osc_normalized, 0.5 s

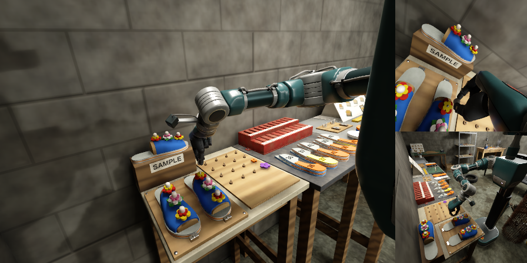R 539 77 139, 0 0 -100, 99 -11 0, 2, tips 15 35 124, 16 58 125, 7 45 63, -10 42 56, -22 42 51. Base. Camera 39 289 419, 87 -38 -32, -43 -90 -10

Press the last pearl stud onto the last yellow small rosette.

[-0.034, 0.020, -0.073, -0.007, -0.003, 0.007, 0.99, 0.000, 0.000, 0.000, 0.000, 0.000, 0.000, 0.000, 0.000, 0.000, 0.000, 0.000, 0.000, 0.000, 0.000, 0.000, 0.000, 0.000, 0.000]
